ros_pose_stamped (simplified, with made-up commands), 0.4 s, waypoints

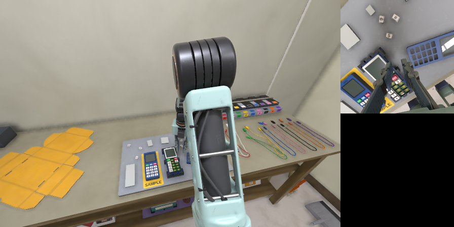R 467 -70 80, 0 0 -100, -44 -90 0, 24. Base. Camera 5 113 659, 79 -21 -57, -25 -97 0
pose: {position: {x: 0.4671, y: -0.0695, z: 0.0796}, orientation: {x: 0.974, y: -0.224, z: -0.002, w: 0.001}}
gripper: {position: 0.0243}
base: {forward: 0.0000, left: 0.0000, turn_left: 0.000}

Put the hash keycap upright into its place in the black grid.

pose: {position: {x: 0.5417, y: -0.1328, z: 0.0592}, orientation: {x: 0.845, y: -0.535, z: 0.001, w: 0.000}}
